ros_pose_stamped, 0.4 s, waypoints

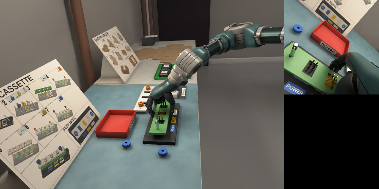R 606 -168 892, 0 0 -100, 100 -7 0, 50, tips 15 13 124, 23 79 125, 6 79 125, -10 40 62, -21 40 56. Base. Camera 542 588 1325, 16 -90 -42, -99 -13 -9
pose: {position: {x: 0.6065, y: -0.1681, z: 0.8921}, orientation: {x: 0.731, y: 0.683, z: -0.001, w: 0.000}}
gripper: {position: 0.0503}
thumb: {thumb_x: 0.0152, thumb_y: 0.0134, thumb_z: 0.1243}
index: {index_x: 0.0235, index_y: 0.0787, index_z: 0.1253}
middle: {middle_x: 0.0060, middle_y: 0.0788, middle_z: 0.1250}
ring: {ring_x: -0.0101, ring_y: 0.0401, ring_z: 0.0616}
little: {little_x: -0.0210, little_y: 0.0397, little_z: 0.0558}
base: {forward: 0.0000, left: 0.0000, turn_left: 0.000}

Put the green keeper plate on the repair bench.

pose: {position: {x: 0.6071, y: -0.1685, z: 0.9005}, orientation: {x: 0.731, y: 0.683, z: -0.006, w: -0.001}}
gripper: {position: 0.0357}
thumb: {thumb_x: 0.0172, thumb_y: 0.0383, thumb_z: 0.1195}
index: {index_x: 0.0224, index_y: 0.0649, index_z: 0.1233}
middle: {middle_x: 0.0055, middle_y: 0.0650, middle_z: 0.1213}
ring: {ring_x: -0.0101, ring_y: 0.0411, ring_z: 0.0581}
little: {little_x: -0.0210, little_y: 0.0399, little_z: 0.0533}
